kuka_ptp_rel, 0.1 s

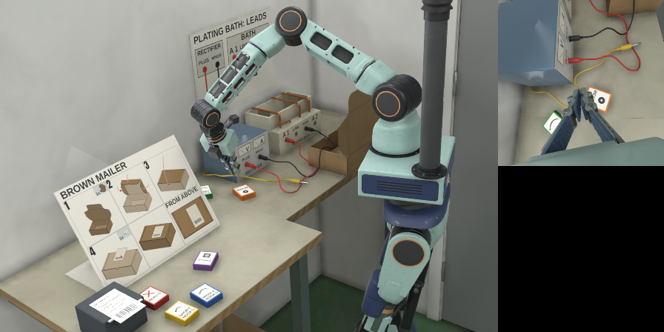R joints 16 58 44 93 -68 75 -27, 543 -14 82, -3 -49 -87, -99 10 -2, 3. Torso joints 438. Base. Camera -263 1684 993, 37 -82 -43, -93 -37 -8

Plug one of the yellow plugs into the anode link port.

PTP_REL {A1 1.47, A2 -0.57, A3 1.60, A4 -0.75, A5 2.34, A6 -0.85, A7 -0.72}
GRIP(0.0)
